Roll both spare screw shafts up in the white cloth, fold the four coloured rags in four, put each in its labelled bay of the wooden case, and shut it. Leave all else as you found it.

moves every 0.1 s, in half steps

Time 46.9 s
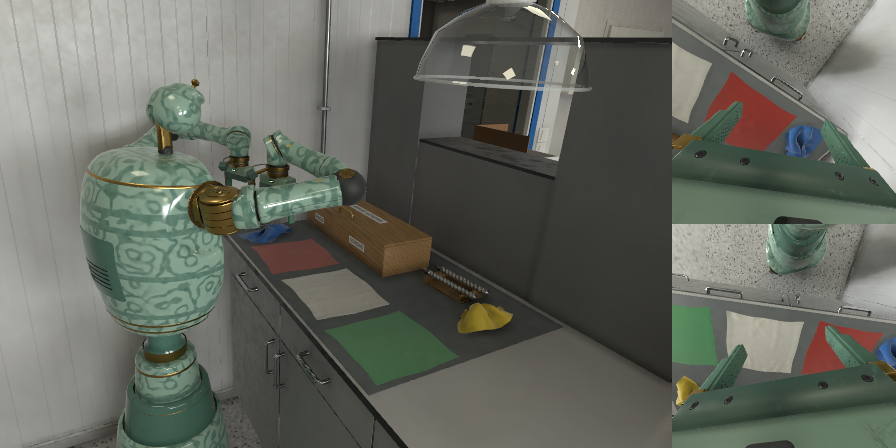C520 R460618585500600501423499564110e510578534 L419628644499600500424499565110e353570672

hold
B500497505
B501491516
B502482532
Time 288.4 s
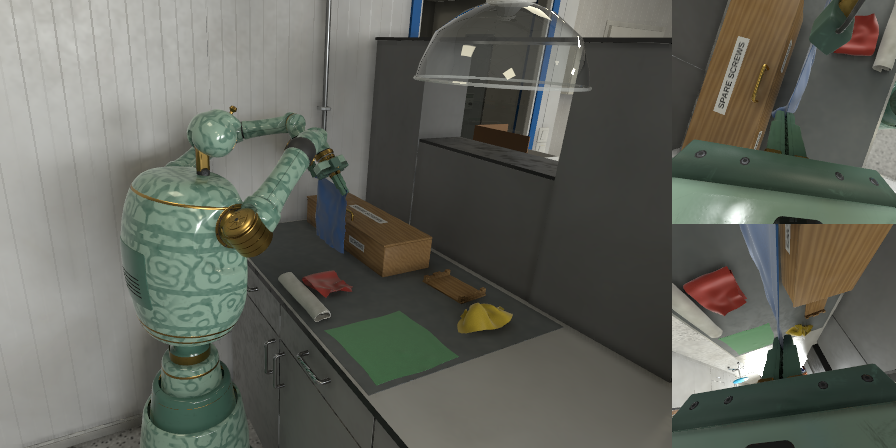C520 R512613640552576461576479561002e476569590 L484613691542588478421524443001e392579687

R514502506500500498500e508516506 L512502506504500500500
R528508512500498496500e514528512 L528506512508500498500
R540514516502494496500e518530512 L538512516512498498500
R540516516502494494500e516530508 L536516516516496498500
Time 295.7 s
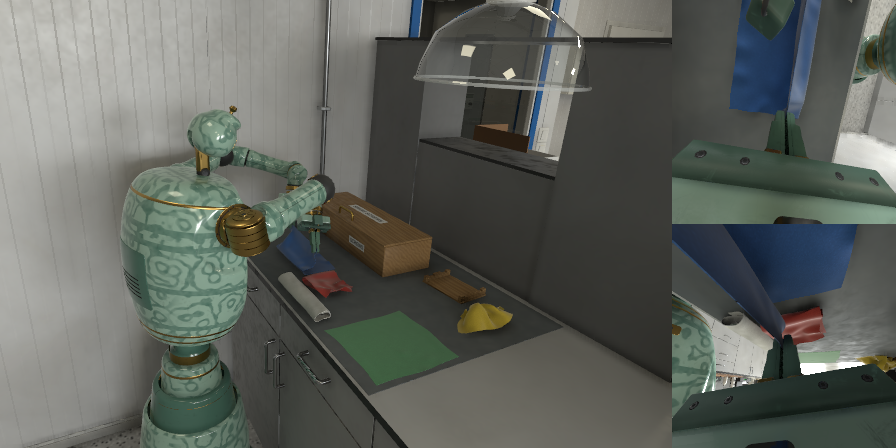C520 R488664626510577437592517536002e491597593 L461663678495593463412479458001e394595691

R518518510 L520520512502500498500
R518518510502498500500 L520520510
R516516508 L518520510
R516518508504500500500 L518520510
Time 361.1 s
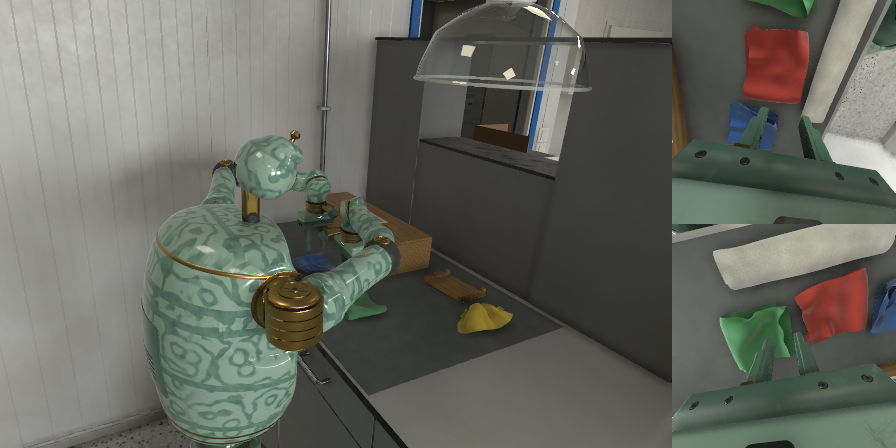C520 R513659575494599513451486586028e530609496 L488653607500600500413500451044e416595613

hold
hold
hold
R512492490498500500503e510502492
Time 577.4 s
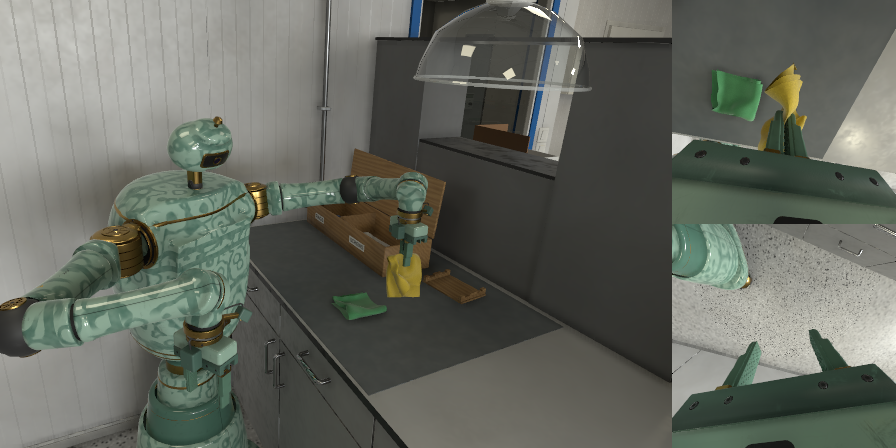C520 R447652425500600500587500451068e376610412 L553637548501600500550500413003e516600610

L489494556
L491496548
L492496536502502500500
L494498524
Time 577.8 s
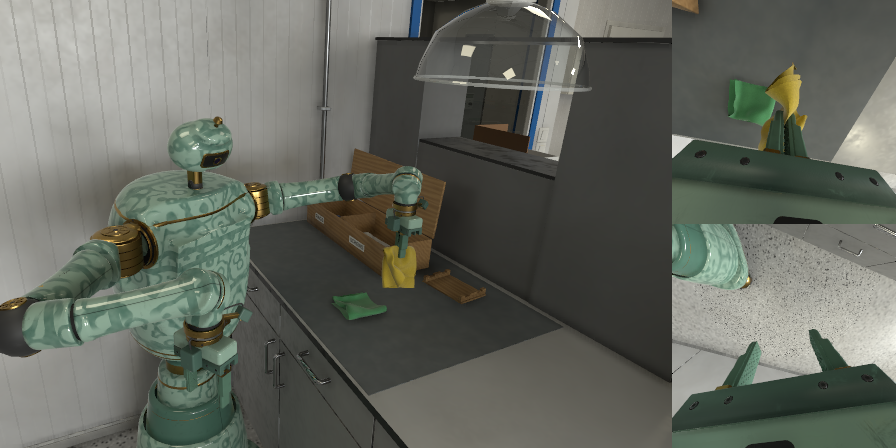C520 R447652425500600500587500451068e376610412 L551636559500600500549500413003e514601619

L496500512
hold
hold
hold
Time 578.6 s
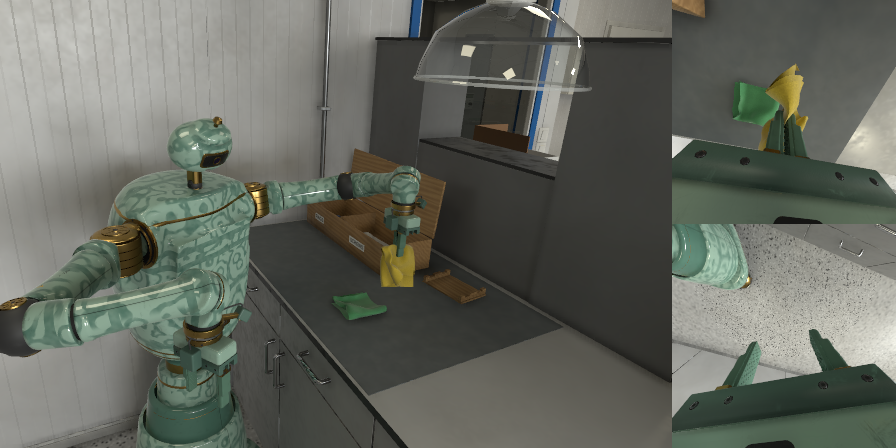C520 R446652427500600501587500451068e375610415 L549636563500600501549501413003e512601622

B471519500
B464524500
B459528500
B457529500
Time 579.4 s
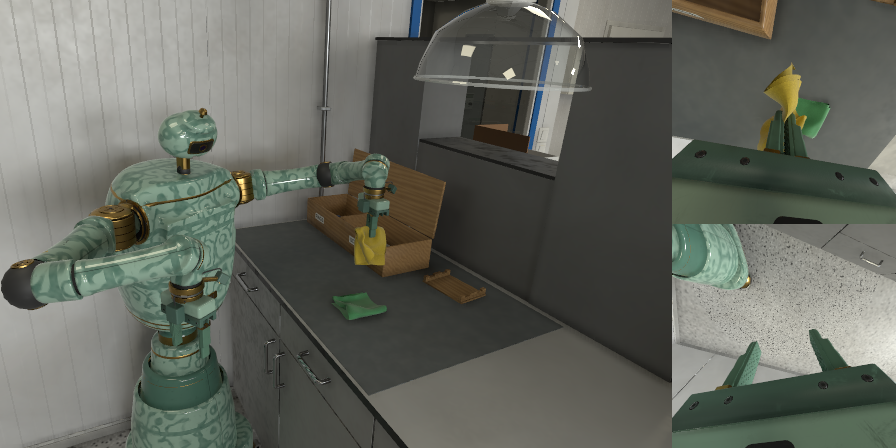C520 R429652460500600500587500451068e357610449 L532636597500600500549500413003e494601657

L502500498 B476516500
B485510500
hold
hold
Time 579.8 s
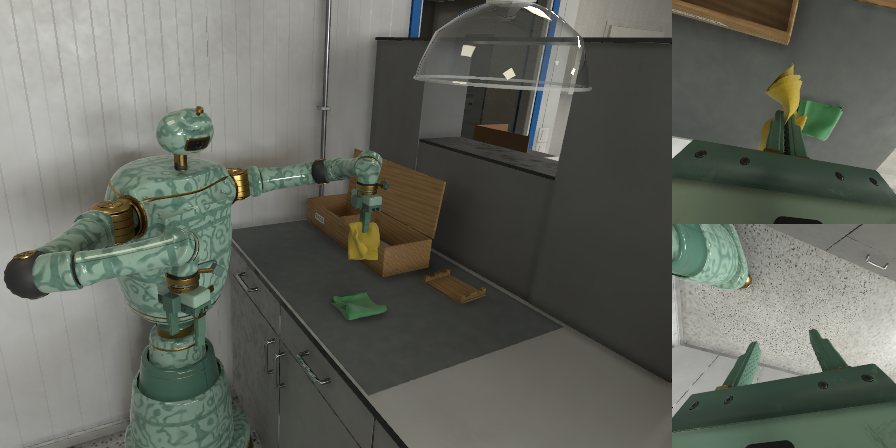C520 R424651470501600500587500451068e353610457 L527636607500600500549500413003e490601665

hold
hold
hold
hold
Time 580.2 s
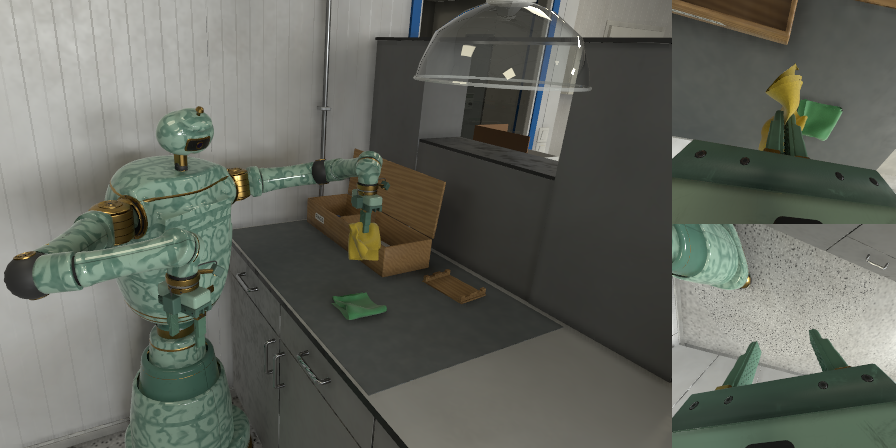C520 R424652470500600500587500451068e353610457 L528636606500600501549500413003e490601665

hold
hold
hold
hold
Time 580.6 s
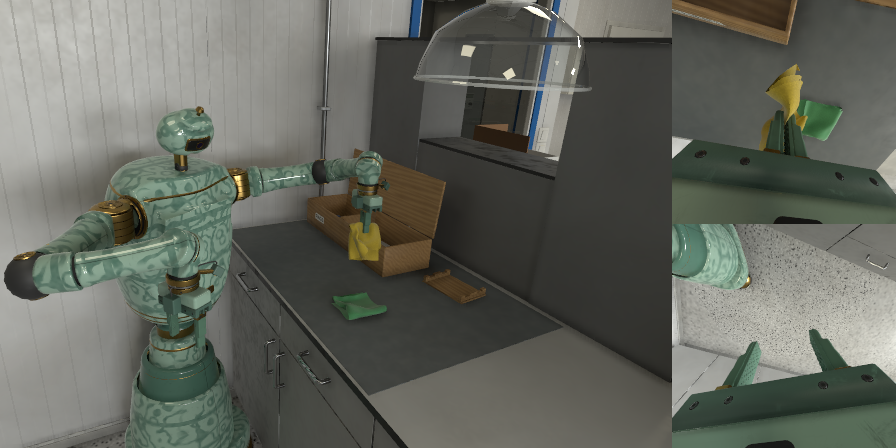C520 R424652470500600500587500451068e353610457 L528636606500600501549500413003e490601665

hold
hold
hold
hold
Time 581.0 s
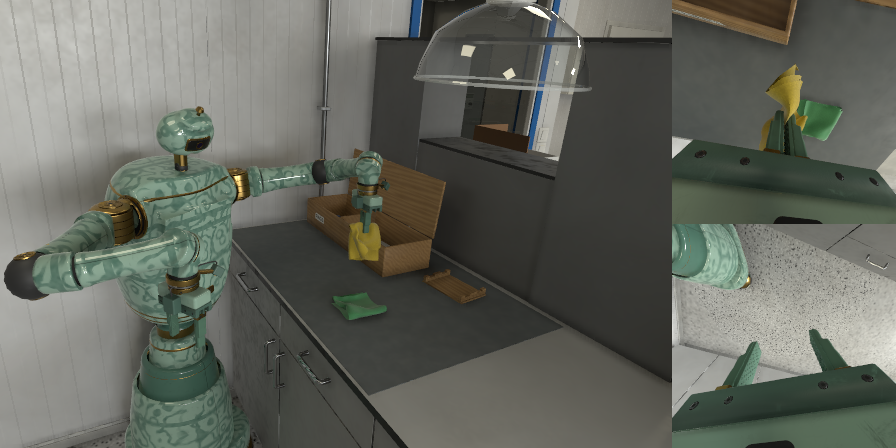C520 R424652470500600500587500451068e353610457 L528636606500600501549500413003e490601665

hold
hold
hold
hold
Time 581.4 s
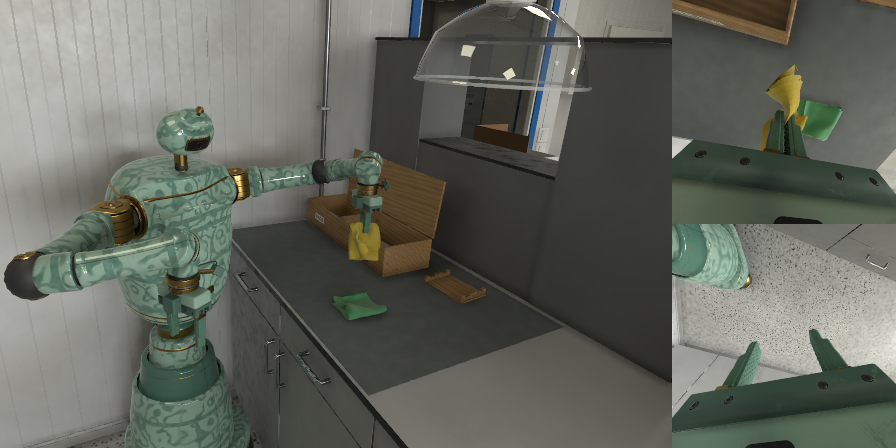C520 R424652470500600500587500451068e353610457 L528636606500600501549500413003e491601665

hold
hold
hold
hold
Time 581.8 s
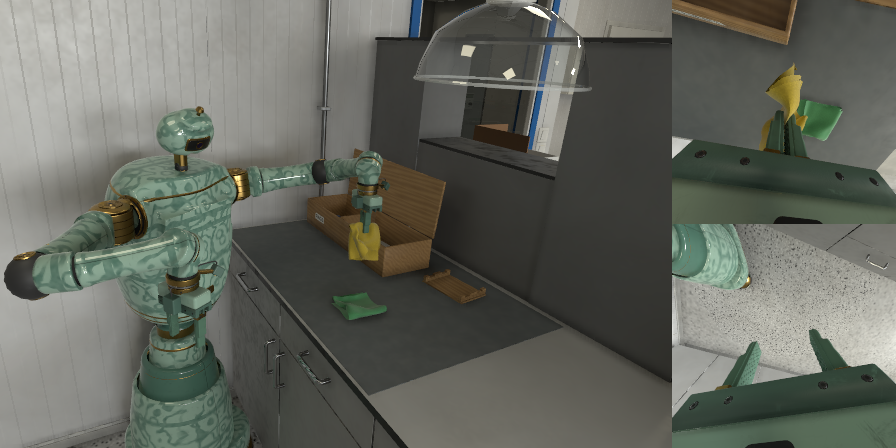C520 R424652470500600500587500451068e353610457 L528636606500600501549500413003e490601665

hold
hold
hold
hold
hold
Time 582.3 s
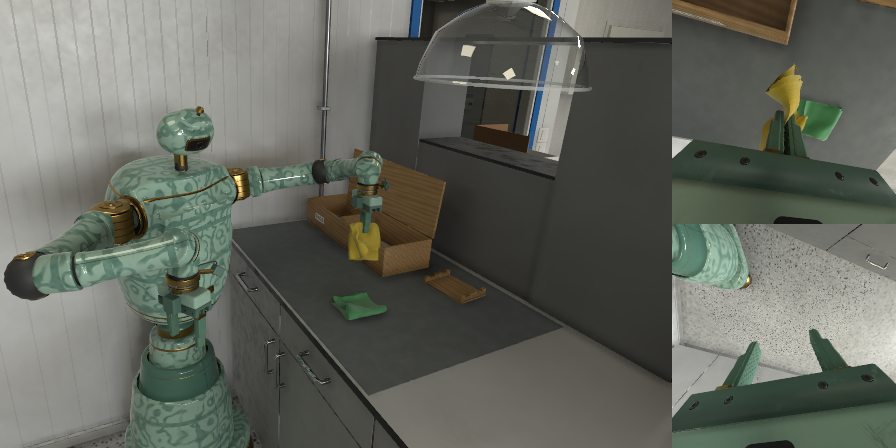C520 R424652470500600500587500451068e353610457 L528636606500600501549500413003e490601665

L492498514
L484496530
L476492546
L471490558
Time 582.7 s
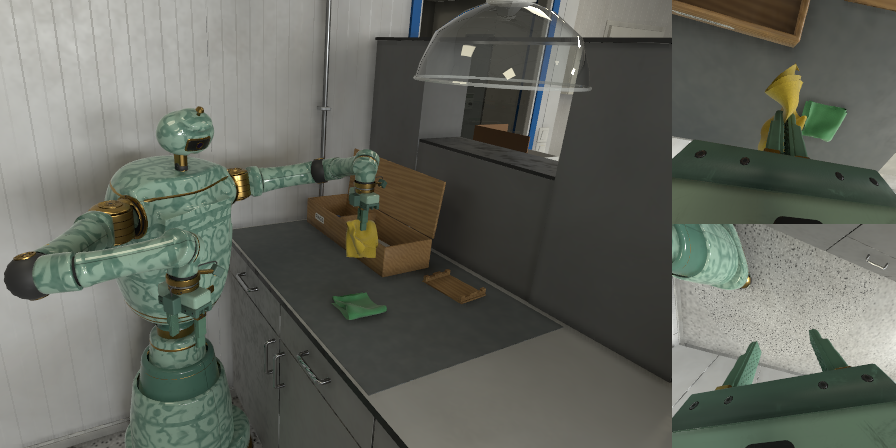C520 R424652470500600500587500451068e353610457 L525635612501600500549500413003e488602670

L469490568
L469490574
L471490574
L473490576
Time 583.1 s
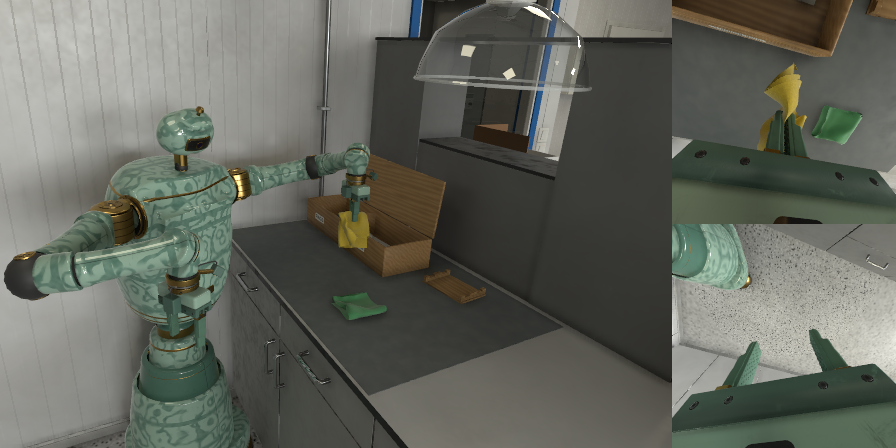C520 R424652470500600500587500451068e353610457 L519633625501600500549500413003e481602684

L473490576
L475492576
L477492576
L477492574
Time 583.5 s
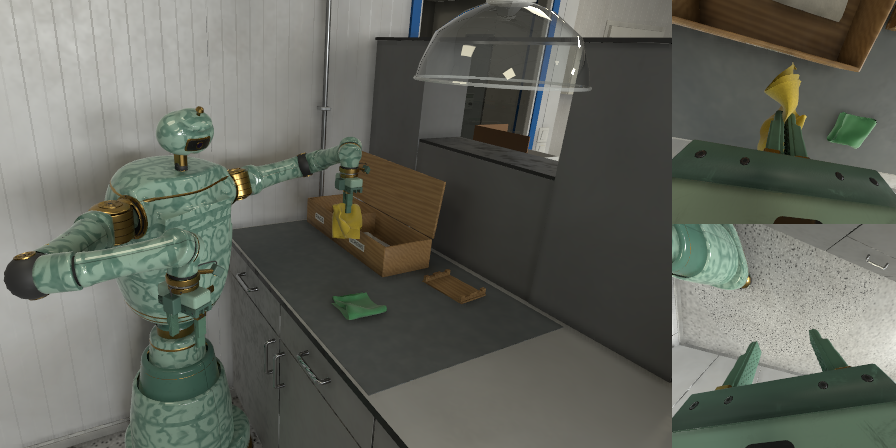C520 R424652470500600500587500451068e353610457 L513631643500600500549500413003e471603696

L477492576500500500500
L479492578
L483492578
L487492580
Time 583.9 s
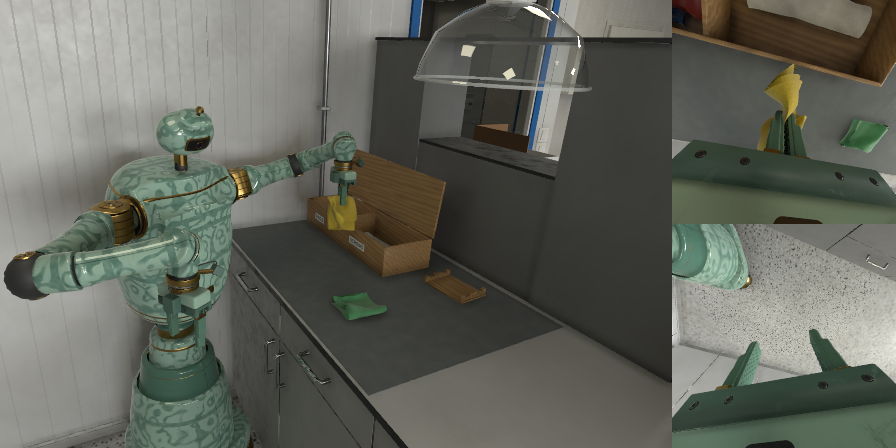C520 R424652470500600500587500451068e353610457 L509630660501600499549499413003e461606705

L489494578
L491494578
L495492580
L497492582
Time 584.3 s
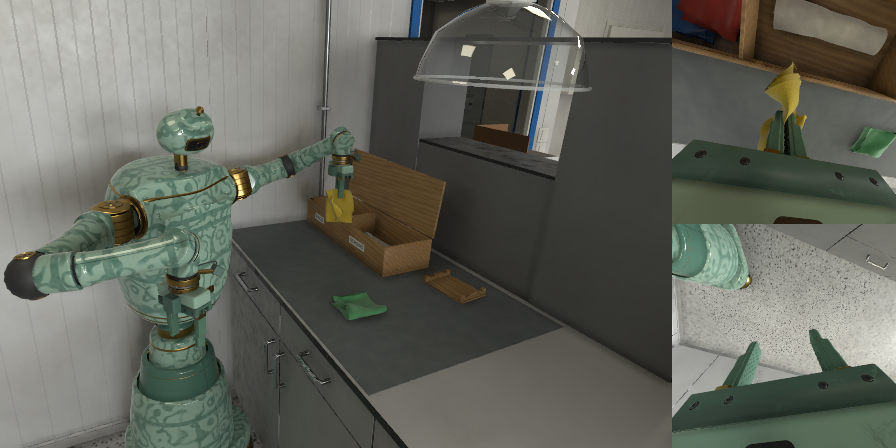C520 R424652470500600500587500451068e353610457 L507628677500600499549499413003e453608710

L499494584e460482516
L499494584502500500500e464478514
L501494580e472478510
L505496578e474478508
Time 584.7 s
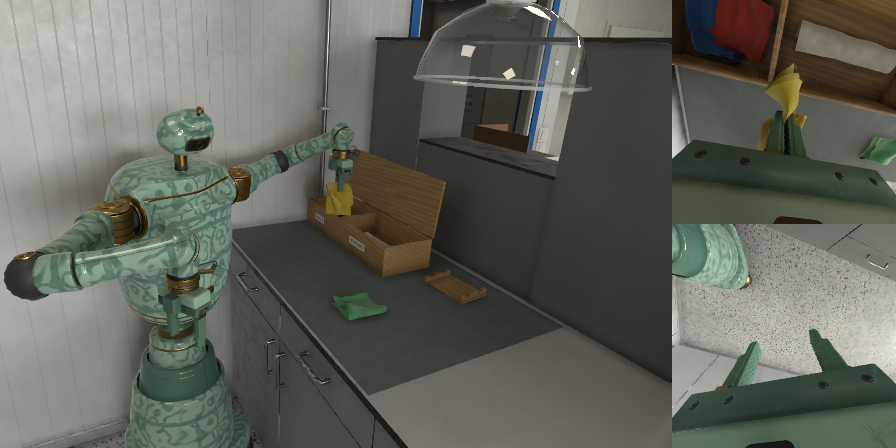C520 R424652470500600500587500451068e353610457 L507627694500600499549500413003e445604713

L507500580e476476506
L511502586e486474502
L517506590e494474498
L523512590e506476494
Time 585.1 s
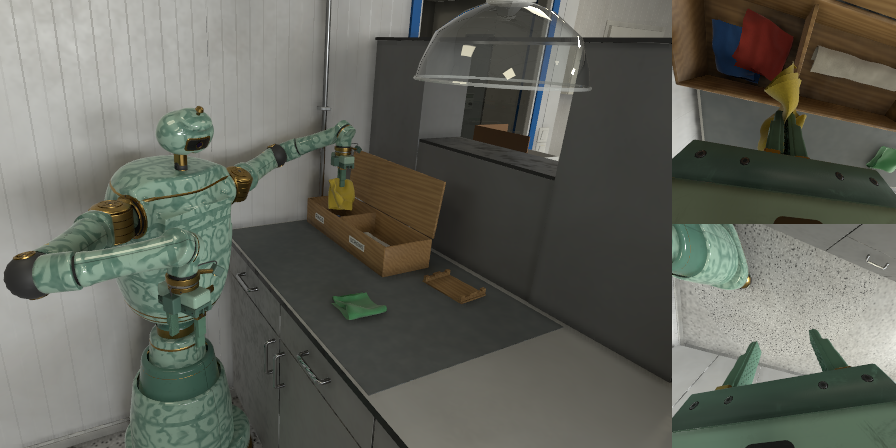C520 R424652470501600500587500451068e353610457 L510628713499600499549499413003e443599714

L523516582e512478490
L521522568
L516532544
L512542524
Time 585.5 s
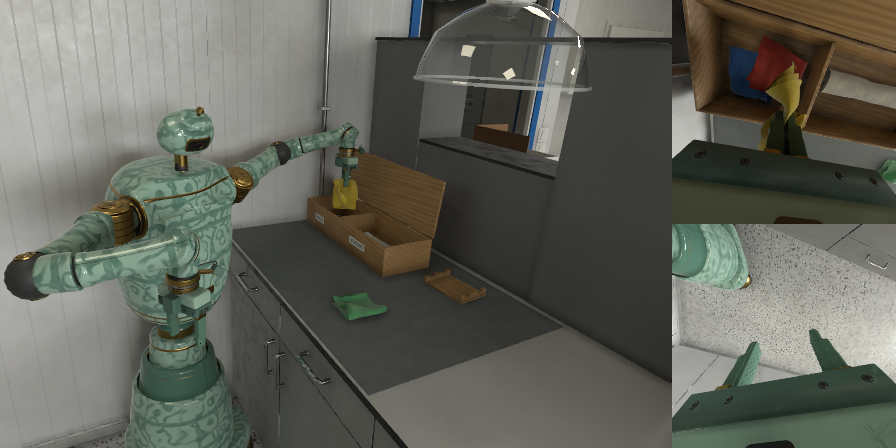C520 R424652470500600500587500451068e353610457 L514632726500600499549499413003e446597712

L508554512
L506560506
L502552502
L500536500
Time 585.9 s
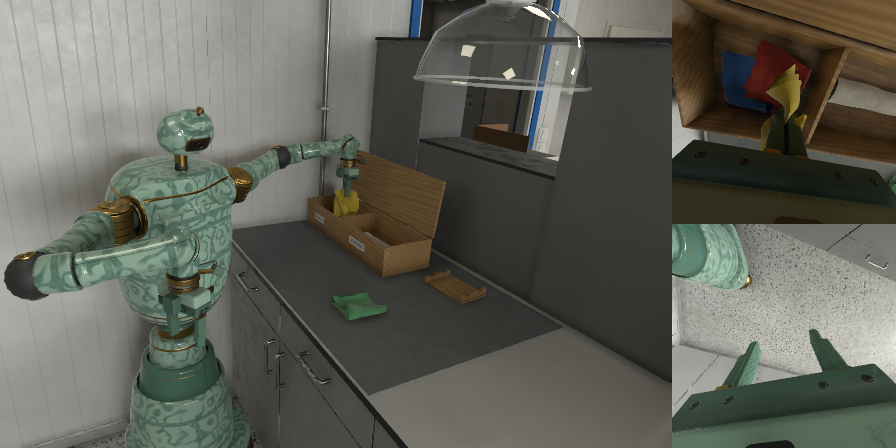C520 R424652470500600500587500451068e353610457 L516645729500600500549500413003e446601713

L498518500
hold
hold
hold
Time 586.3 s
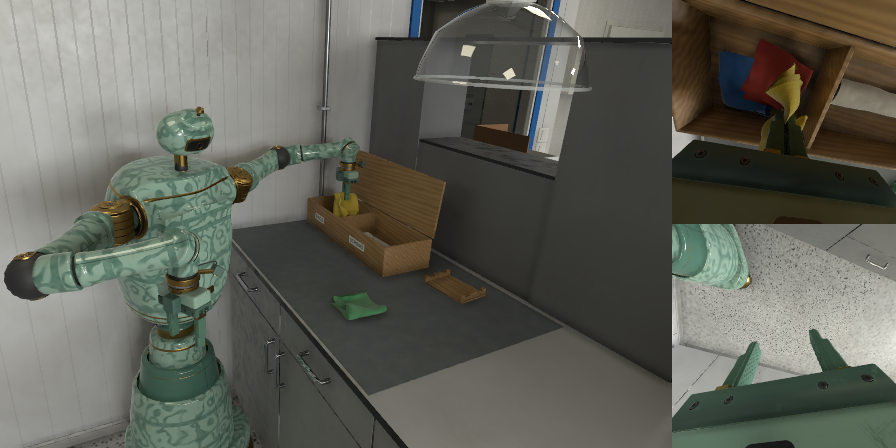C520 R424652470500600500587500451068e353610457 L515647729500600500549500413003e445601713

L500500500
L502504498
L504510494
L504516492
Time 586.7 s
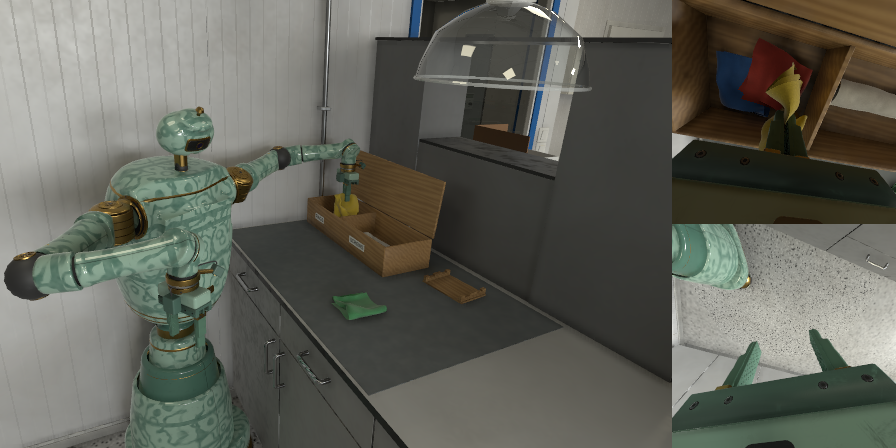C520 R424652470500600500587500451068e353610457 L516649728500600500549500413003e446601713

L504522494
L502526498
L498528502502500500500
L494528508
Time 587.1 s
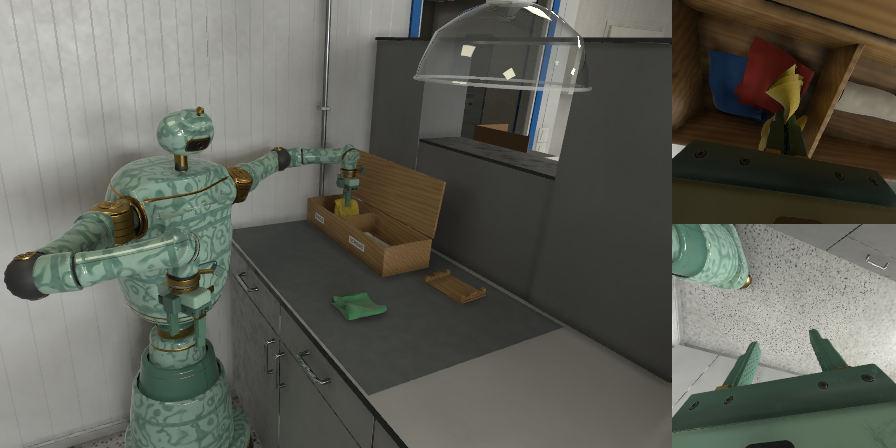C520 R424652470500600500587500451068e353610457 L516655727500600500549501413003e446602713

L490524516
L486522522502500500500
L486522524504500502500
L486522524504500502500
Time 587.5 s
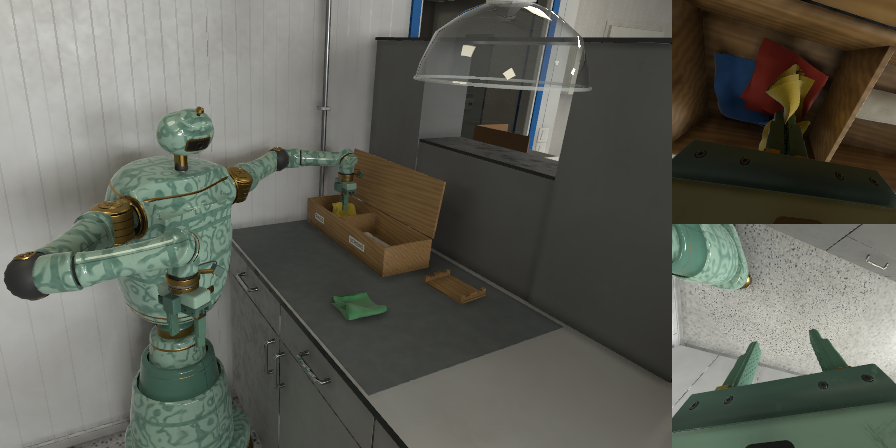C520 R424652470500600500587500451068e353610457 L514659732499600502549502413003e444603714

L486520524504500502500
L484518526504500502500
L484520526506500502500
L484520526506500504500
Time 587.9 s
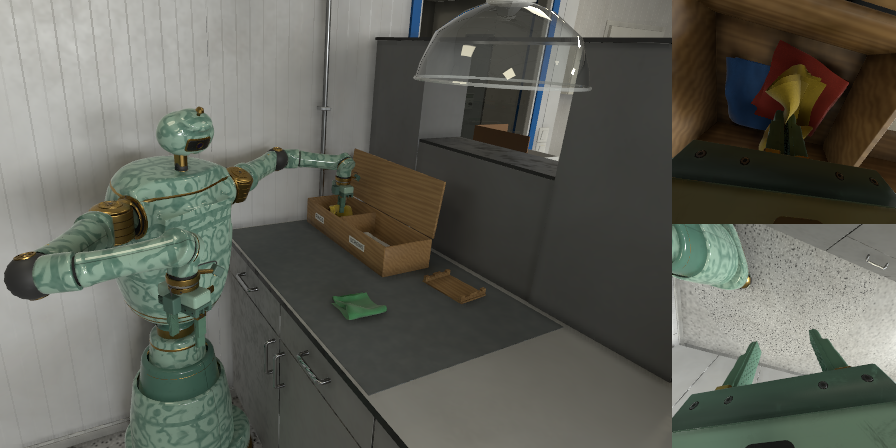C520 R424652470500600500587500451068e353610457 L511665738497600506549506413003e443603714

L484520524506500504500
L484520526506500504500
L484518528508500504500
L484518526508500504500
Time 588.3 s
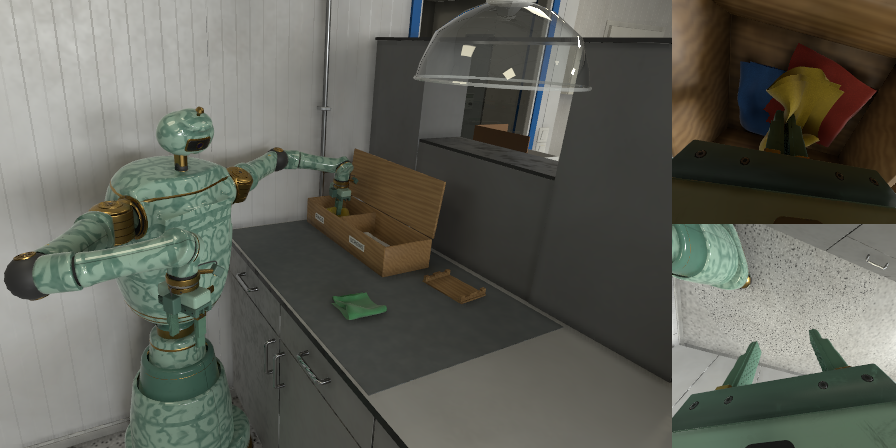C520 R424652470500600500587500451068e353610457 L507669743494599510548512413003e443603714

L484518526508500504500
L484518528508500504500e498512502
L484518526508500504500e498512502
L486516524506500502500e500506502
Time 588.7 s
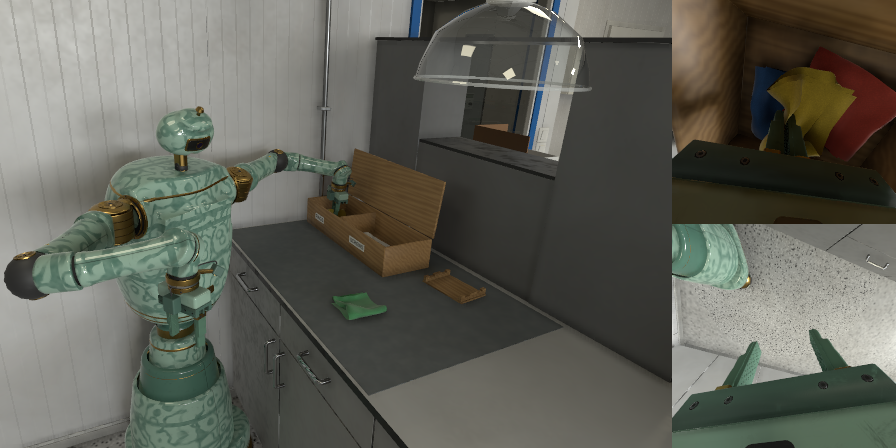C520 R424652470500600500587500451068e353610457 L504673749491598516548518414003e443605714

L486512524506500502500
L488508518504500502500
L492506512504500502500
L496504506
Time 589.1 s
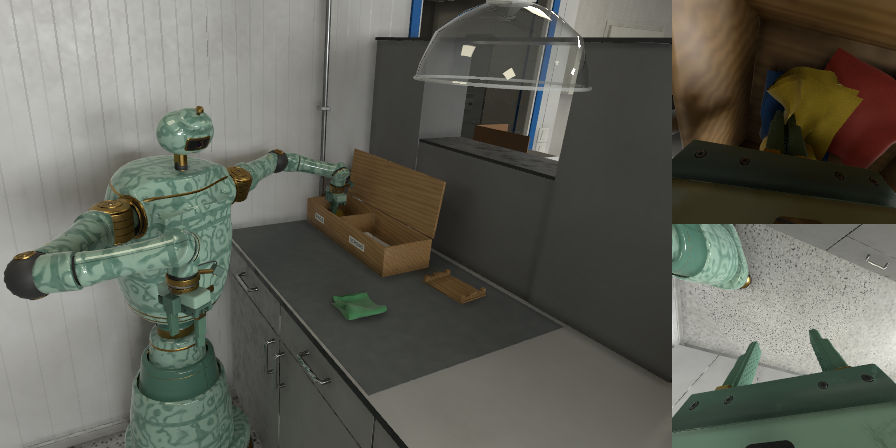C520 R424652470500600500587500451068e353610457 L502675752490598518548521415003e443605714

L498500504
hold
hold
hold
L498498500500500500516
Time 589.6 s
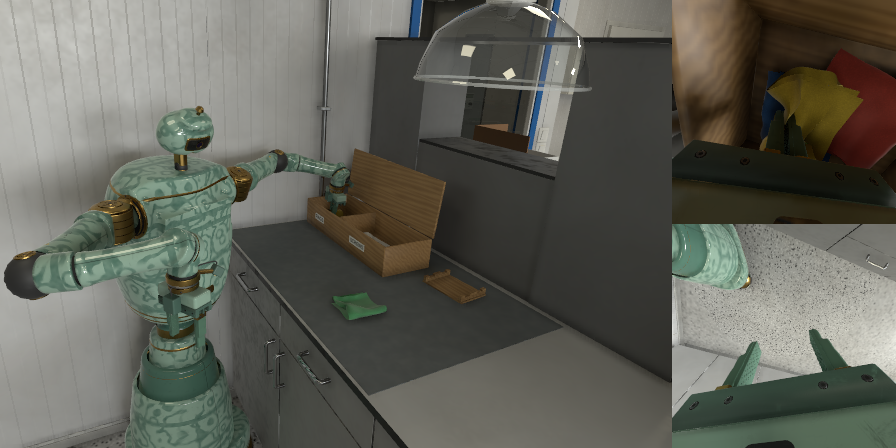C520 R424652470500600500587500451068e353610457 L502675753490598518548521415003e443605714

L498498502500502500535
L498496504
L498496504
hold
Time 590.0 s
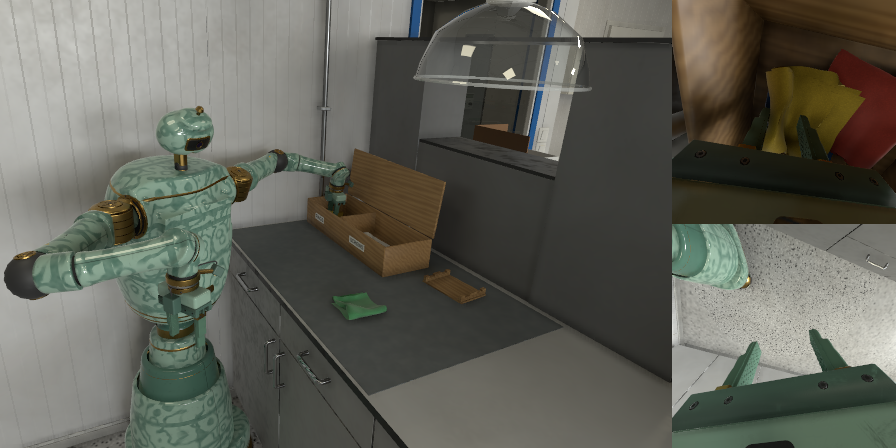C520 R424652470500600500587500451068e353610457 L502674753490598519547521414038e443605714

hold
hold
L498490500498500502500
L496478500498500500503
L498468500498498500500
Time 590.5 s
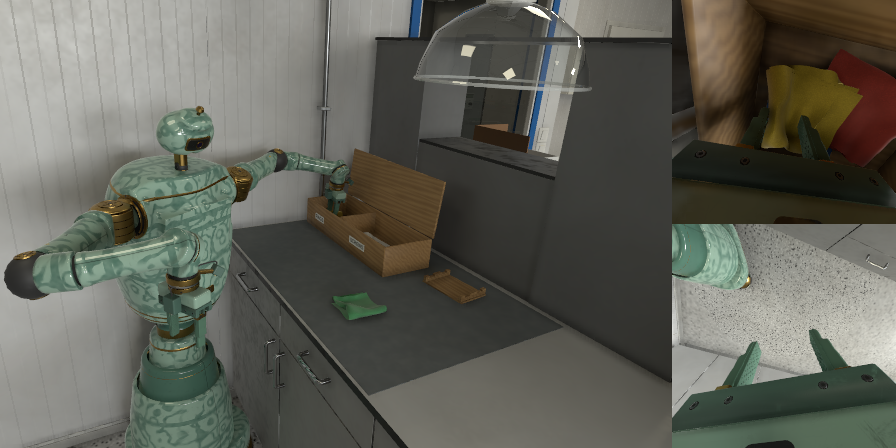C520 R424652470500600500587500451068e353610457 L502672753490598518547520414041e442604714

L498458500498498500500
L500452498496500498500
L500450498494500498504
L504450496494500498500
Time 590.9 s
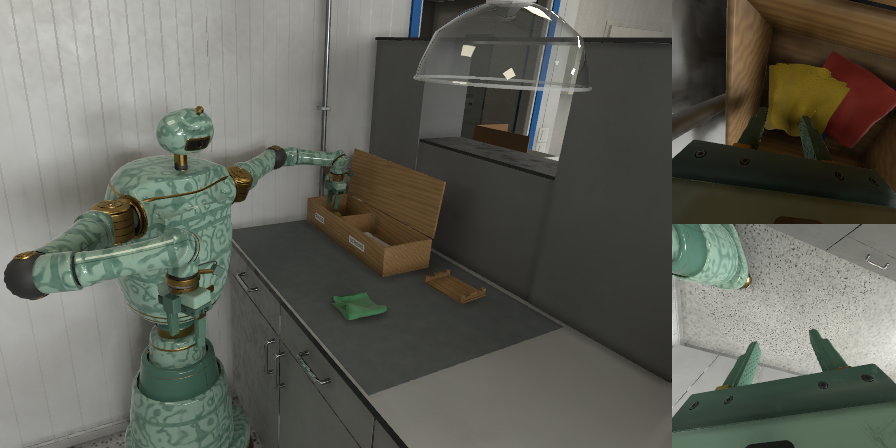C520 R424652470500600500587500451068e353610457 L502661753491599514548517414045e441601714

L508450494494500498500
L510450492494500496500
L510452490494500496506
L510454488492500496500
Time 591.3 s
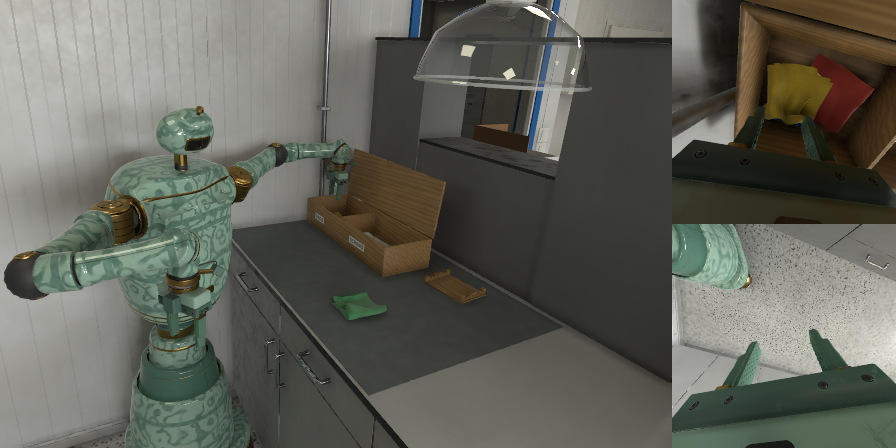C520 R424652470500600500587500451068e353610457 L504650751494599510548511413051e442598714

L514454486490500496500
L516460486492500496500
L516468486494500496503
L512476488494500496500
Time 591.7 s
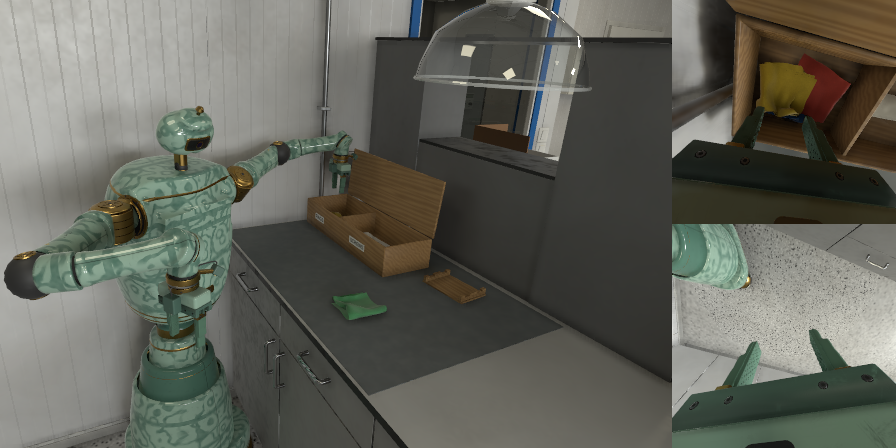C520 R424652470500600500587500451068e353610457 L507642748497600504549505413054e445596712

L508484492
hold
L500498500
hold
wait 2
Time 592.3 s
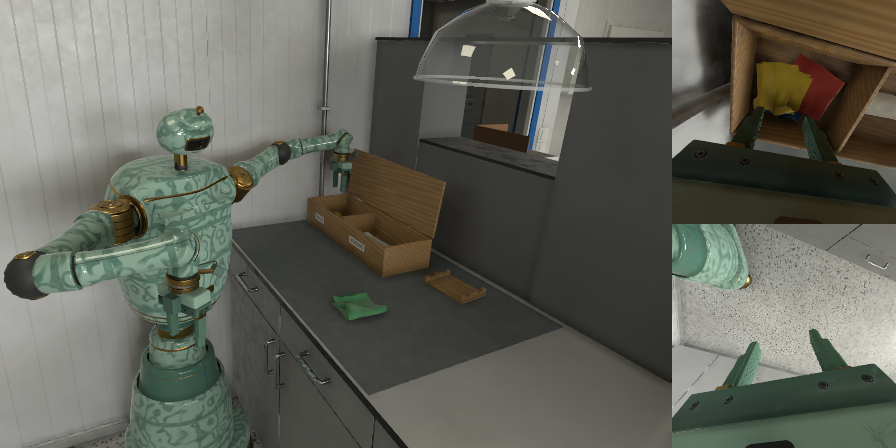C520 R424652470500600500587500451068e353610457 L508641747497600503549504413054e446596712

L500506498500500500495e498510502
L500514498498500498488
L502524496
L502530496498500500491
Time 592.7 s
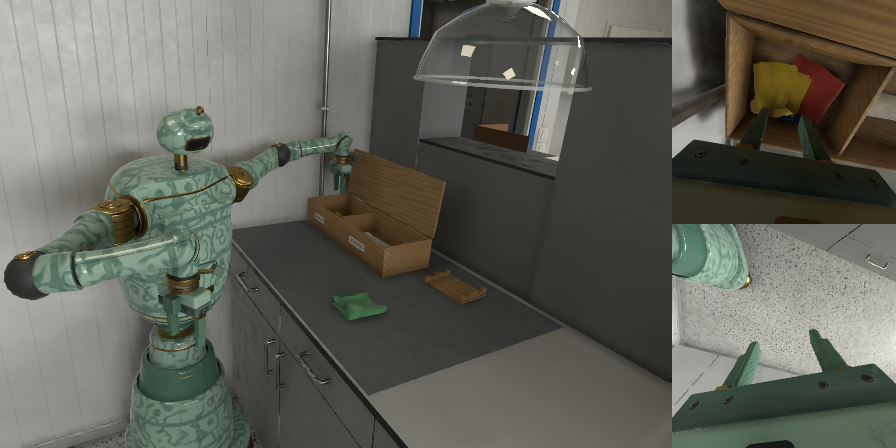C520 R424652470500600500587500451068e353610457 L508645747498600502549502413033e446598712

L502534494
L504538494498500498490
L502538496
L500536496498500498491
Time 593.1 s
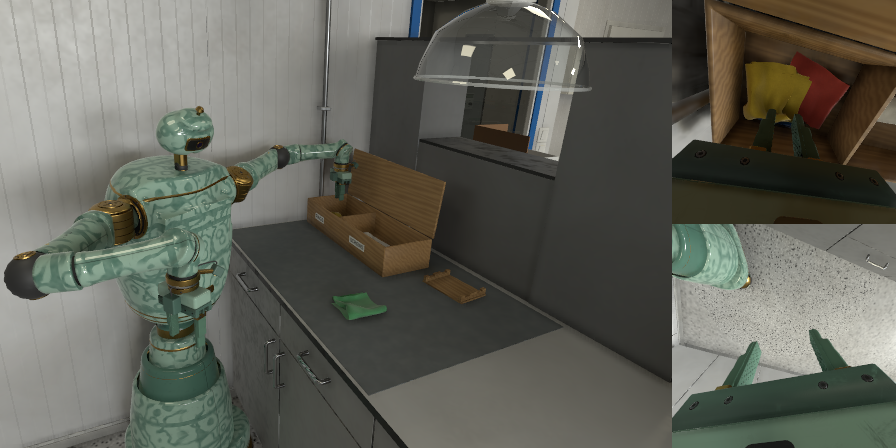C520 R424652470500600500587500451068e353610457 L509652746499600501549501413023e445600713

L502538496
L502538496500500498500
L500538496
L498538498500500498496
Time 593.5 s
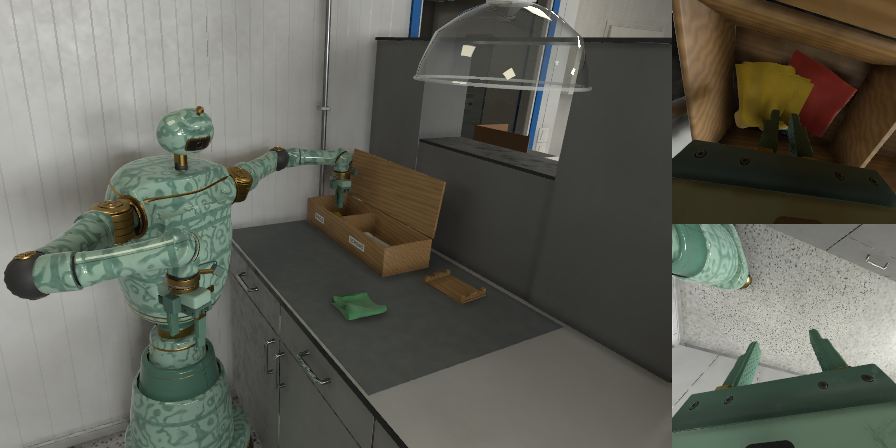C520 R424652470500600500587500451068e353610457 L509662745500600500549500413010e444602714

L498538498
L498540498
L498536498
L494532496
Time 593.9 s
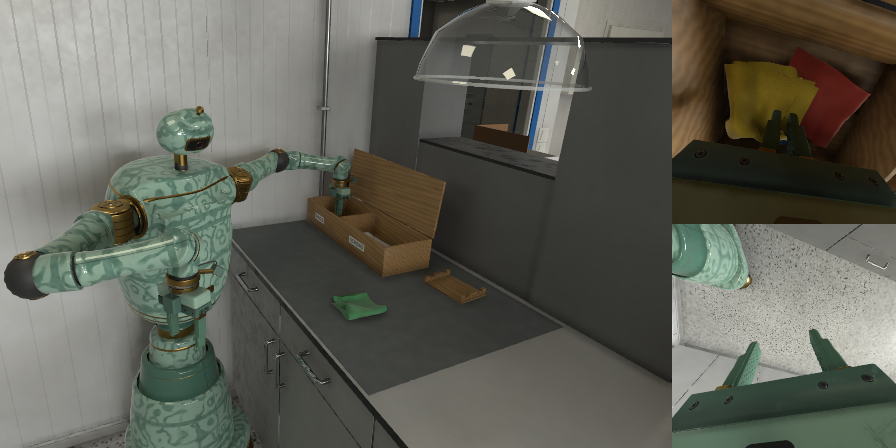C520 R424652470500600500587500451068e353610457 L509670744500600500549500413010e444604714

L486530490e480508506
L478524484500500500503
L472516480
L470510476500500500496
